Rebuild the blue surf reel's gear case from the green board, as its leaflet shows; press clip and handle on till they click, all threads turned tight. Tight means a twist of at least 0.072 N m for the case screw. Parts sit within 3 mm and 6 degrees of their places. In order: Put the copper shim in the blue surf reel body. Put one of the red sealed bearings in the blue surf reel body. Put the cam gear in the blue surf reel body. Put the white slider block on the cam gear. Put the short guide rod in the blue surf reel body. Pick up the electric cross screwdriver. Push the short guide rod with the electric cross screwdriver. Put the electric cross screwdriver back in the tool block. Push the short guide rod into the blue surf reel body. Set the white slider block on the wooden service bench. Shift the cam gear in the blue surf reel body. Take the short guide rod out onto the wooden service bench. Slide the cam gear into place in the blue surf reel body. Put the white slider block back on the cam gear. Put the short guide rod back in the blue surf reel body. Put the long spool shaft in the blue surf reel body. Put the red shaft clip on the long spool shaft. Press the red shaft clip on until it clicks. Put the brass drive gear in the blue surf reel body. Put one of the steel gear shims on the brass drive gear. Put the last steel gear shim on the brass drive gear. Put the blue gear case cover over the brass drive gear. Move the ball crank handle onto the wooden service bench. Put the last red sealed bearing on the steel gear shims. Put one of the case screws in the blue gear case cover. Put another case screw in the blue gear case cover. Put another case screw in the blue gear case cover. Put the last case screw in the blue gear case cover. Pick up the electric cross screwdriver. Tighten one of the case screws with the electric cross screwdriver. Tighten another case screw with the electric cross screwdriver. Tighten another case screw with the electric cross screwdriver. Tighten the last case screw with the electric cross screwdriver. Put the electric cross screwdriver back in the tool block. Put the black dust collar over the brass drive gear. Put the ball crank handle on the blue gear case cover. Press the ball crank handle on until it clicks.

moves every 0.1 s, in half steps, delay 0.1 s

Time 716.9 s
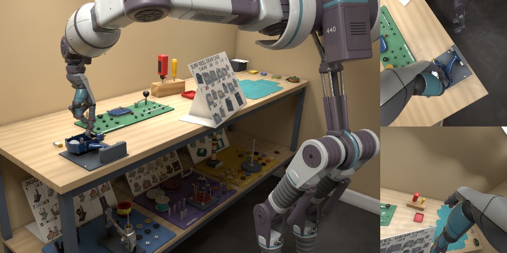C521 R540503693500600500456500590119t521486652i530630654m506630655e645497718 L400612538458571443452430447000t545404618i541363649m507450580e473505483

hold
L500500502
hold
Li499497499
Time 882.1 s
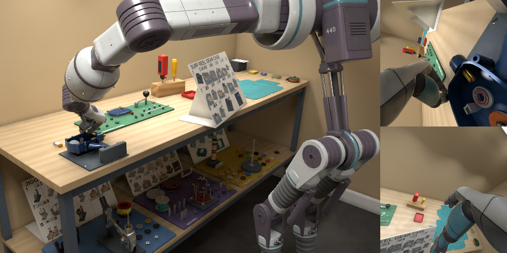C521 R540503693500600500456500590119t521486652i530630654m506630655e644497718 L401640580453581535437496423000t522454653i525433655m509445582e472523484

Lt500499500i500501500
Lt500501500i500500499
Li500499500
Lt500501500
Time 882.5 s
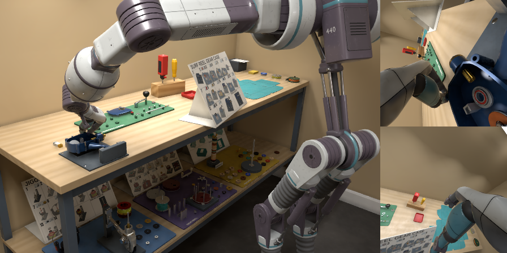C521 R540503693500600500456500590119t521486652i530630654m506630655e644497718 L401640580453581535437496423000t521455654i525433656m509445582e472523484

Lt500501500i500499500
Lt501503500i500497500
Lt500506499i499491499m500501503
Lt500504499i499490499m500501507
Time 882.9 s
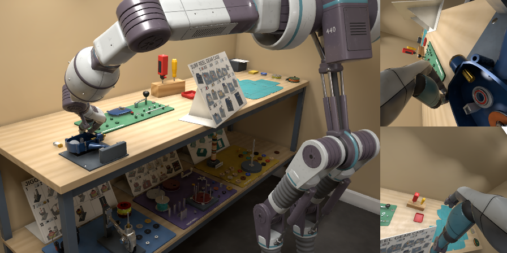C521 R540503693500600500456500590119t521486652i530630654m506630655e644497718 L401640580453581535437496423000t521457654i525432655m509445582e472523484

Lt500502500i499490499m500500503
Lt500499500i500497500m500502505
Li500501501m500501504
Li500503501
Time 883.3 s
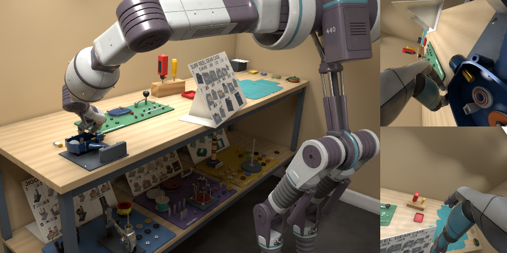C521 R540503693500600500456500590119t521486652i530630654m506630655e644497718 L401641580453581535437496423006t522460653i524421654m509446587e472523484

Lm500499503
Li500503500m500499502
Lm500499502
hold
hold
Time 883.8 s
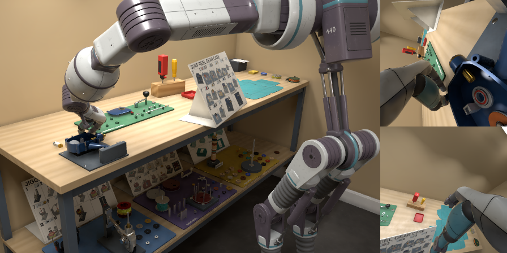C521 R540503693500600500456500590119t521486652i530630654m506630655e645497718 L401640580453581535437496423003t522459653i524425655m509446592e472523484

L500498500497500496500
L500494500495500493500
L498490500492500489500i500499500
L496486501489500484500
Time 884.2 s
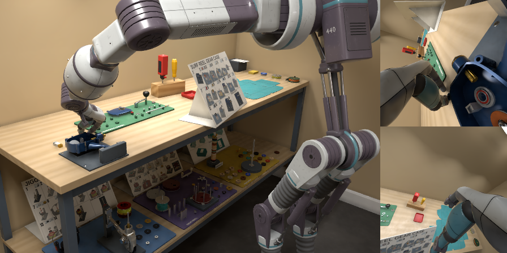C521 R540503693500600500456500590119t521486652i530630654m506630655e644497718 L401640579456583533437497423003t522459653i524426655m509446593e471522485

L494480503485500476500
L493476505481500473500
L491476506478500472500
L489474506478500470500
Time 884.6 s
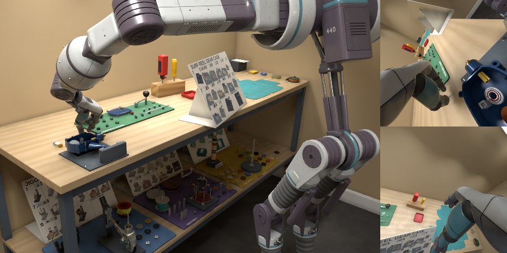C521 R540503693500600500456500590119t521486652i530630654m506630655e644497718 L400635580473594521436499423004t522459653i524425655m509446593e466520492

L487474507478500470500
L485476509478500472500
L485480509481500475500
L487482507484500479500
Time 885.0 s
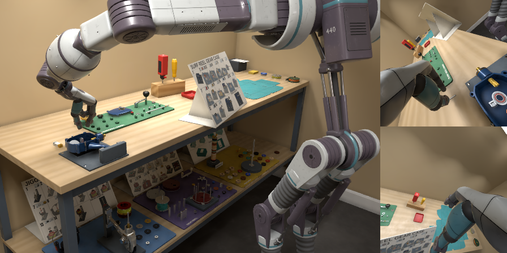C521 R540503693500600500456500590119t521486652i530630654m506630655e644497718 L399631580491599508436501423004t522459653i524425655m509446593e461521500

L491488506489500486500
L494494503494500491500
L498496500
L500498500498500498500
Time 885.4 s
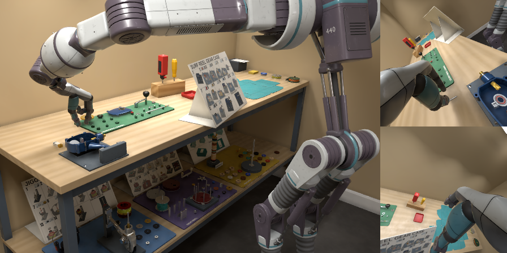C521 R540503693500600500456500590119t521486652i530630654m506630655e644497718 L397628581501600502436502423004t522459653i524425655m509446593e458523508

hold
hold
hold
L500496500
L499490496
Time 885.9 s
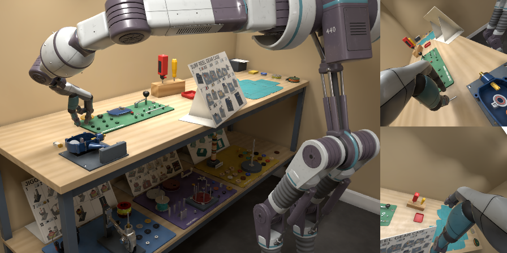C521 R540503693500600500456500590119t521486652i530630654m506630655e645497718 L397628581501600501436502423004t522459653i524425655m509446593e458523508

L500484490
L503478483
L503474473
L503472463
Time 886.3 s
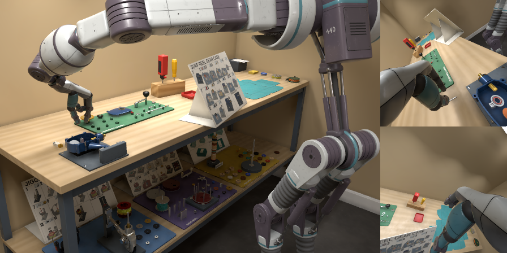C521 R540503693500600500456500590119t521486652i530630654m506630655e645497718 L398625579501600501436501423004t522459653i524425655m509446593e459522506

L505472452
L507476442
L508482433e525492452
L509486431
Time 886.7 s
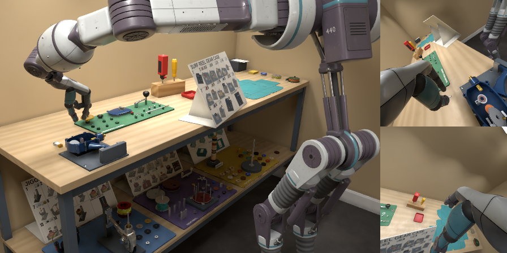C521 R540503693500600500456500590119t521486652i530630654m506630655e645497718 L399619569501600501436501423004t522459653i524425655m509446593e463519498

L508492435
L505498440
L503500455
L504500467
